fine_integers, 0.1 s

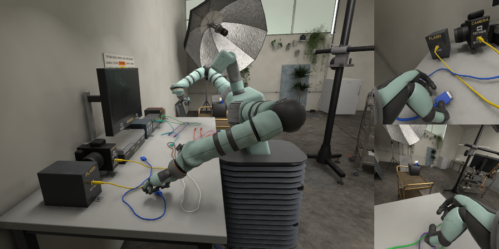R 441 -408 143, 28 -41 -87, -82 -57 0, 16, tips 14 20 91, 14 59 91, 6 37 62. L 432 493 19, 27 -38 -88, -82 -57 0, 19, tips 14 -17 91, 14 -61 92, 5 -37 62. Base. Camera 253 1079 423, 11 -96 -27, -99 -11 -2
44139,-40840,14329,24995,-13070,6676,1555,1360,1977,9067,1400,5886,9150,555,3699,6216,43233,49285,1857,25263,-13269,6284,1876,1382,-1736,9062,1372,-6088,9166,496,-3655,6188,0,0,0

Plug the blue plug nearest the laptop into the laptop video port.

44104,-40866,14331,25013,-13083,6670,1612,1362,1971,9068,1392,5873,9143,556,3701,6226,43525,48453,5506,25095,-12874,6775,1879,1371,-1755,9057,1330,-6074,9154,498,-3656,6200,4,11,1
